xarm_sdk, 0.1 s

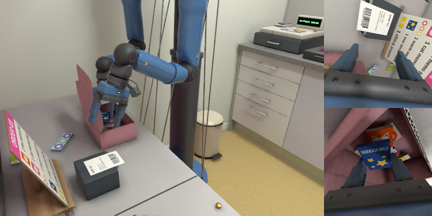R 363 -14 68, 27 34 -90, -79 61 -1, 55. L 478 240 196, 43 0 -90, 90 0 43, 82. Base. Camera 769 899 608, -56 -69 -46, -78 63 0
right.set_servo_cartesian([362.5, -13.9, 67.9, -179.5, 26.0, -127.7])
right.set_gripper_position(493)
left.set_servo_cartesian([477.8, 240.4, 196.3, 154.7, -0.2, 90.0])
left.set_gripper_position(745)
base.move(0.0, 0.0, 0.0)

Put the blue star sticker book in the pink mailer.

right.set_servo_cartesian([363.4, -14.5, 46.6, -179.6, 26.1, -127.8])
right.set_gripper_position(440)
left.set_servo_cartesian([478.1, 240.5, 196.2, 154.7, -0.2, 90.0])
base.move(-0.1, 0.1, 0.0)
